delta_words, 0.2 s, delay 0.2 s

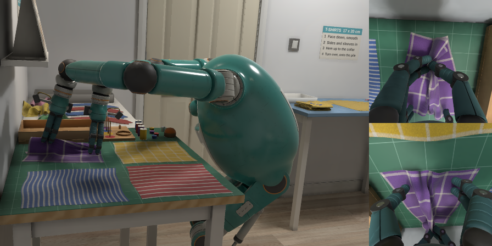R -290 383 1279, -13 99 -6, 32 -1 -95, 84, tips 0 -52 146, 12 50 147, -12 50 147. L -426 354 1233, -28 95 -12, -32 3 95, 0, tips 0 5 143, 12 -6 146, -12 -8 145. Base. Camera 412, 1 22 98, 100 -6 0

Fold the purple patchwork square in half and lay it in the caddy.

R left 2 down 1 tipaway 1 tipright 1 open 8t500497499i500505499m500504499 L down 6 tipaway 1 tipright 1t500493497i500509497m500504499 B500500500
